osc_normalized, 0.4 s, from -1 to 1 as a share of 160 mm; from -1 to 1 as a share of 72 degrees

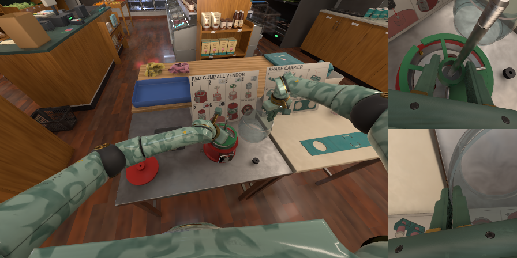R 575 -450 141, 2 -17 -99, -11 98 -17, 4. L 500 -181 150, 47 -61 -64, -78 -63 1, 35. Base. Camera 128 -6 633, 64 -5 -77, -8 -100 0

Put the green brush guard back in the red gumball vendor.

[0.000, 0.000, 0.000, 0.000, 0.000, 0.000, 1.00, -0.003, 0.004, -0.029, 0.000, 0.000, 0.000, 0.55, 0.000, 0.000, 0.000]
